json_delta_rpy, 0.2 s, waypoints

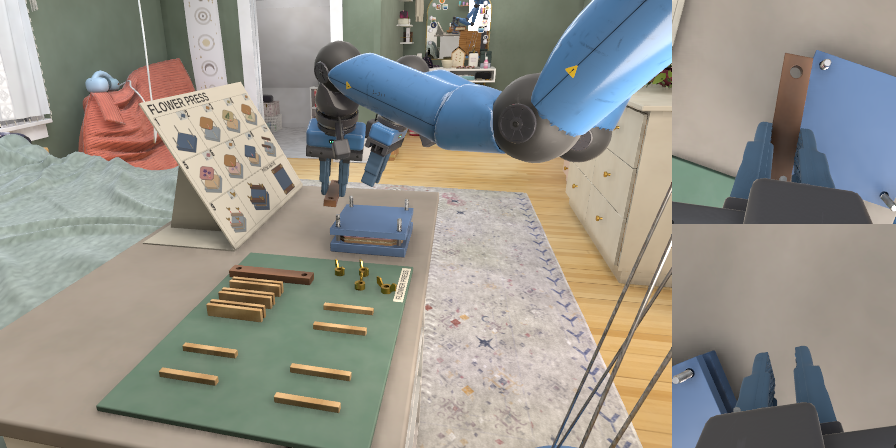R 538 -313 82, 34 -7 -94, -20 -98 0, 20. L 576 -143 110, 14 -30 -94, -98 -16 -9, 21. Base. Camera 354 680 362, 24 -90 -36, -97 -25 -2

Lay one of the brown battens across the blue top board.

{"right": {"position": {"x": 0.0, "y": 0.0, "z": -0.1}}, "left": {"position": {"x": -9.1, "y": -14.8, "z": 2.6}, "rotation": {"roll": -1.8, "pitch": 3.9, "yaw": -6.6}, "grip": 0.12}, "base": {"forward": 0.1, "left": -0.1, "turn_left": 0.0}}
